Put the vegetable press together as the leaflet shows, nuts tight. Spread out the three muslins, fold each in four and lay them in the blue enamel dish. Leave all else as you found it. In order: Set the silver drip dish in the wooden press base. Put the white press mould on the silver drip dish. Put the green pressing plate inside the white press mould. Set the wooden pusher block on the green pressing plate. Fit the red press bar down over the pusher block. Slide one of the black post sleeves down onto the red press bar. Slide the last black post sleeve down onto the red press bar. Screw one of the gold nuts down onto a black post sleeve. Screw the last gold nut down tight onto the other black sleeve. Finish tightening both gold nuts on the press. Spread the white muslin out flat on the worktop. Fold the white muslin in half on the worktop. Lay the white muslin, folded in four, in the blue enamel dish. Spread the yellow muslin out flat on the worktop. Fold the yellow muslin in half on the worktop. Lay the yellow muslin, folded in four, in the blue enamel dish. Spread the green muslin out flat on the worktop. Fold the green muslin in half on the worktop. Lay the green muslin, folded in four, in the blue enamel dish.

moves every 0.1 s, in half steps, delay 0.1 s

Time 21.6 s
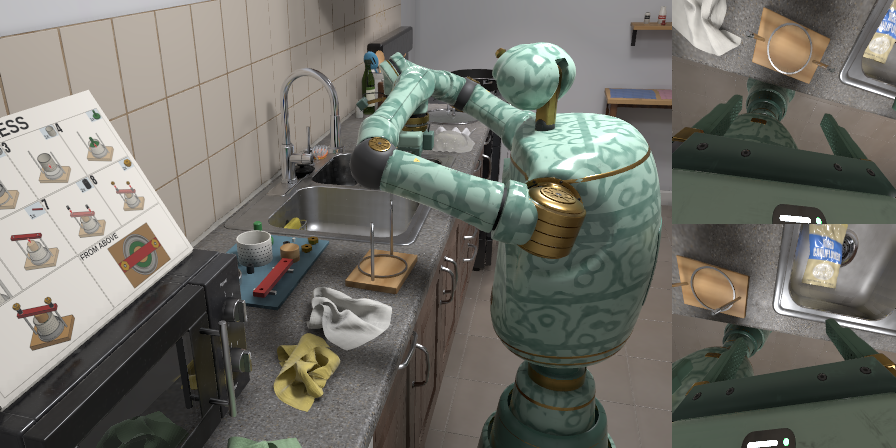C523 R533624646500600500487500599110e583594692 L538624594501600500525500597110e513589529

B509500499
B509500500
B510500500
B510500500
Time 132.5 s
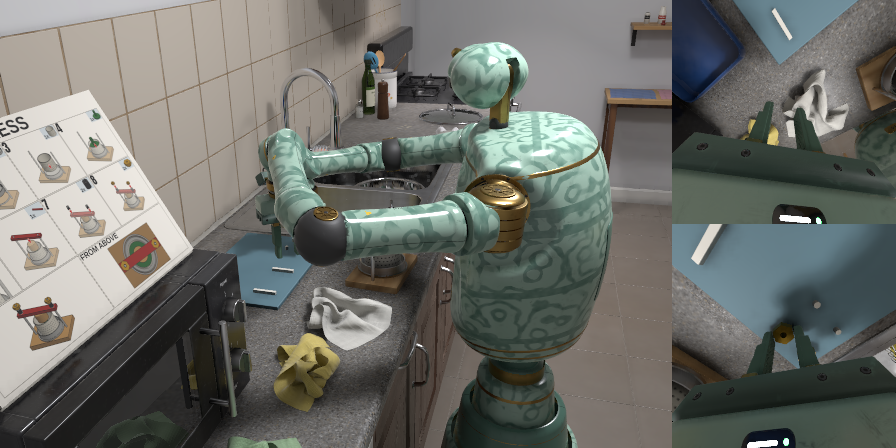C523 R475676627499600501431499573028e532629671 L471644551500600500593500538030e491604484

hold
hold
hold
R502492499
R502486499
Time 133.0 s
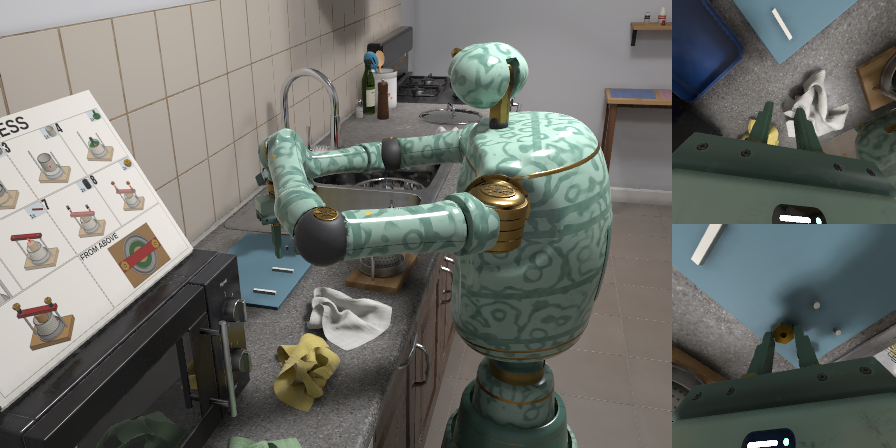C523 R475675627499600500432499573028e532629671 L471644552500600500593500538030e491604484

R502484499
R500482500
R500482500
R502484499
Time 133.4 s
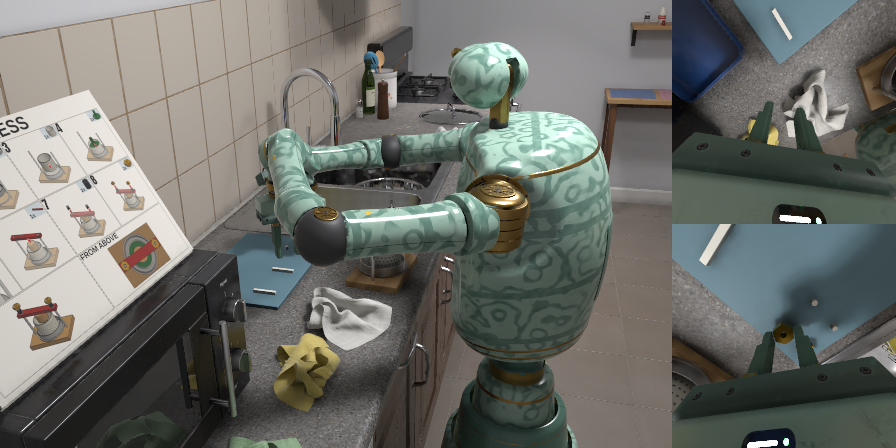C523 R475672627499600501432499573028e532627672 L471644551500600500593500538030e491604484

R502490499
hold
hold
R505480497
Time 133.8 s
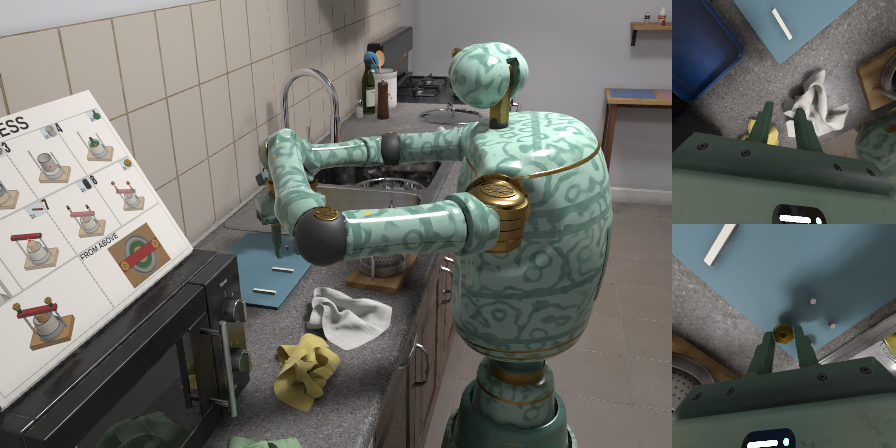C523 R475671627499600501432499573028e532625672 L471644552500600500593500538030e491604484

R512460491500498500500
R520440480499496498500
R526426473
R533422460498498499500
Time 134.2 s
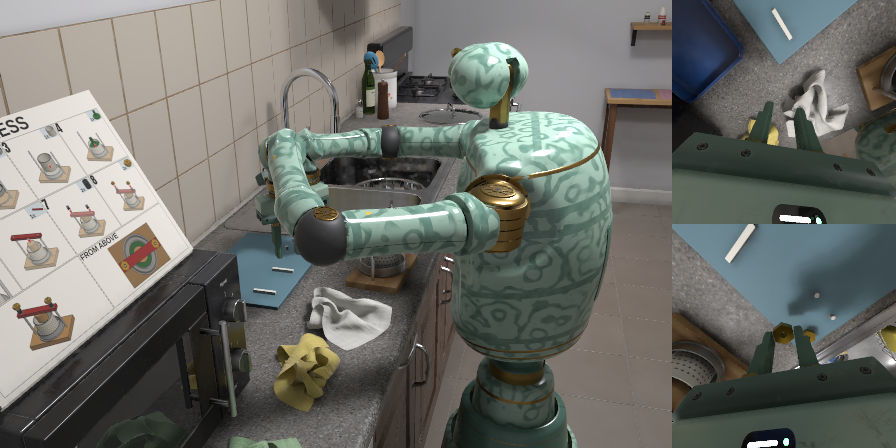C523 R478661624500600500430500572028e531620672 L471644552500600500593500538030e491604484

R537428453
R539436444e488452485
R540442438
R541448434
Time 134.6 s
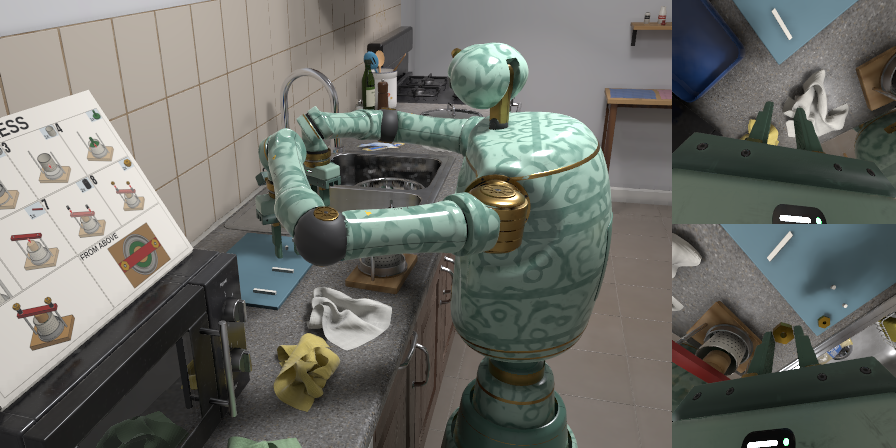C523 R485647614500600500430500571028e530608671 L471644552500600500593500538030e491604484

R544454433
R550464431
R554470430
R556476430e486472460
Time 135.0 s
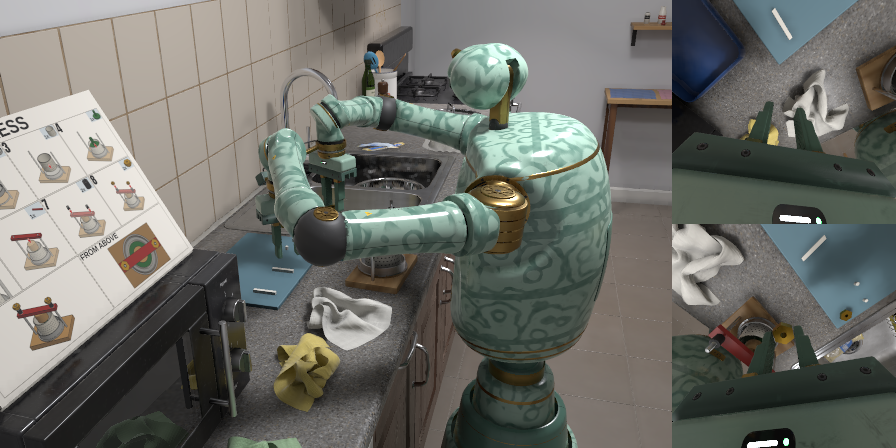C523 R495638600500600500430500572028e527598665 L471644552500600500593500538030e491604484

R557482431
R564488436
R566494444
R560502460
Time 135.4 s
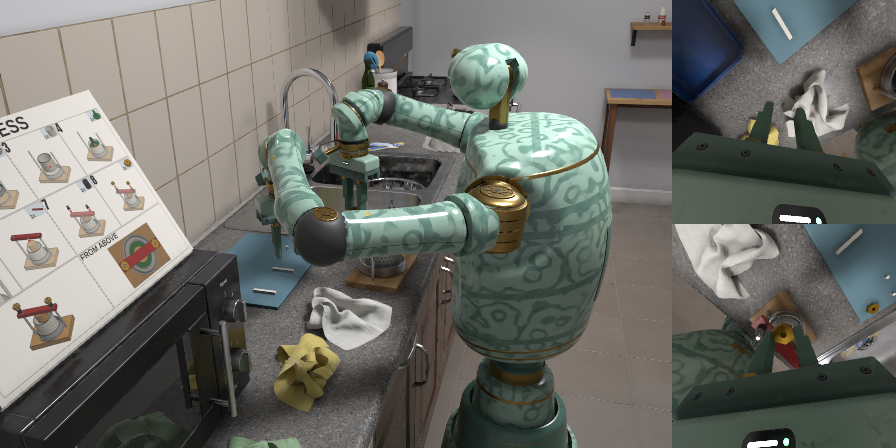C523 R508635586500600500430500572028e524592657 L471644551500600500593500538030e491604484

R545508476
R524506490
hold
hold
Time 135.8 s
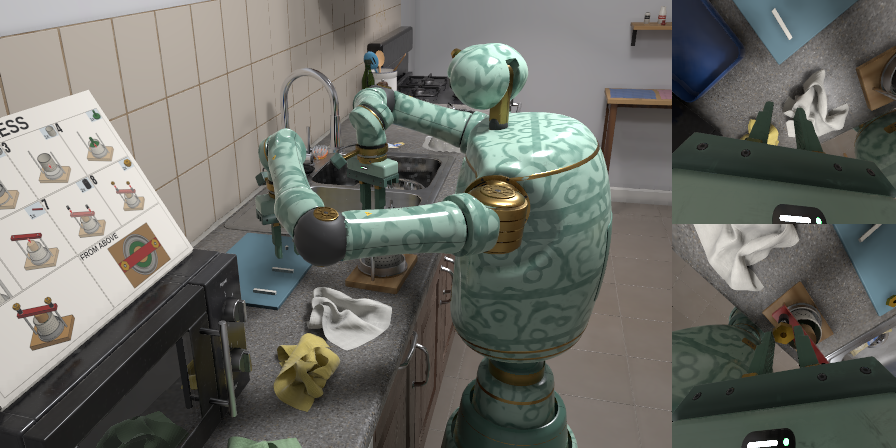C523 R516636581500600500430500572028e524589653 L471644552500600500593500538030e491604484

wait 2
R500502500
R500504500
R502506499
R502506499
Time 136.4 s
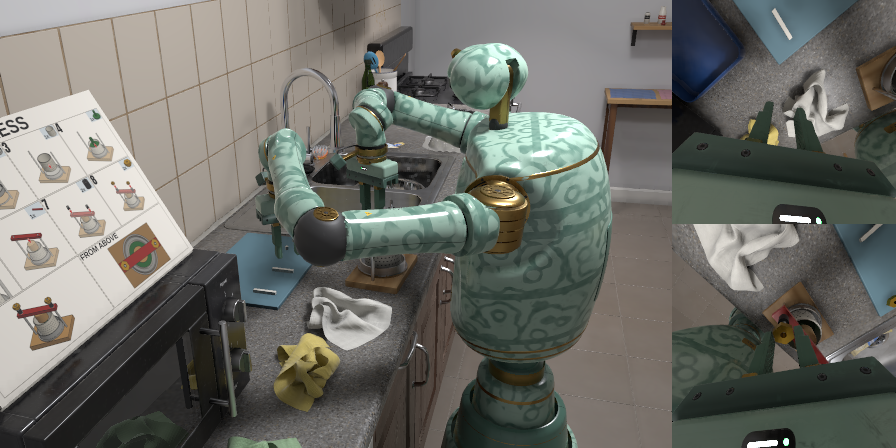C523 R515637581500600500430500572028e523590653 L471644551500600500593500538030e491604484

R502504499
R502504499
R502504499
R502504499
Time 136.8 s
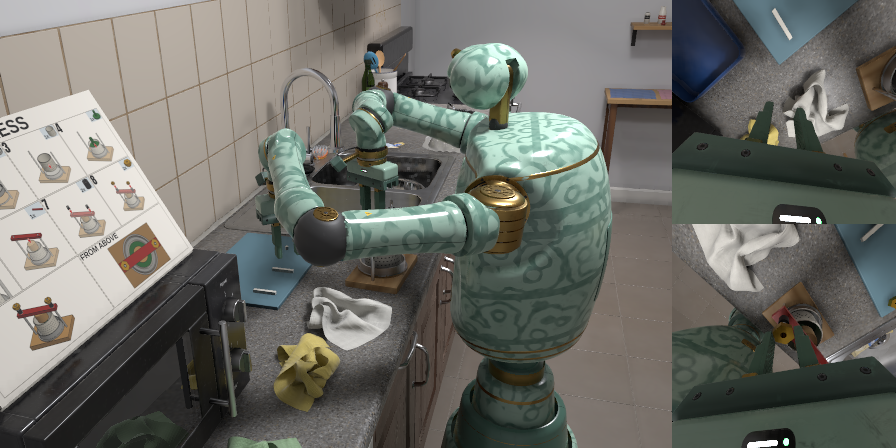C523 R516638581500600500430500572028e523591653 L471644551500600500593500538030e491604484

R500502500
R500502500e498508499
R500502500e498508499
R502502499e499502498
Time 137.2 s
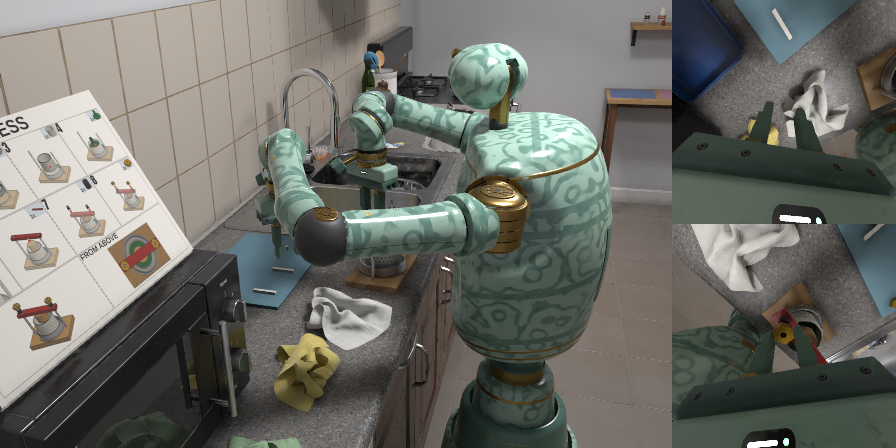C523 R515639581500600500430501571028e523592653 L471644551500600500593500538030e491604484

R502502499e499502496
R502502499
R501504502
R501502502
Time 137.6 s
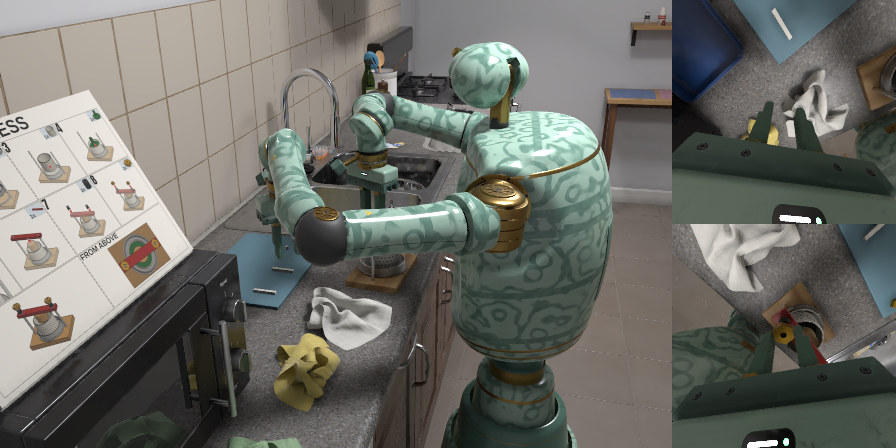C523 R516640581500600500430500572028e523593653 L471644551500600500593500538030e491604484

R502502499
R502502499
R502502499
R502502499
